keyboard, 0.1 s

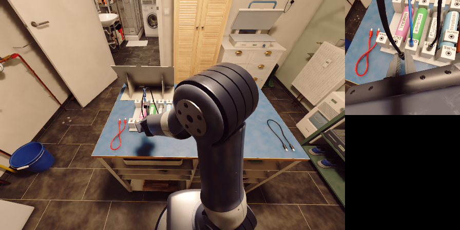R -142 554 455, -29 71 65, 88 -7 46, 12. Base. Camera 692, 0 74 68, 100 0 0

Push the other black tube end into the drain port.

> a11 w7 e4 j1 x12
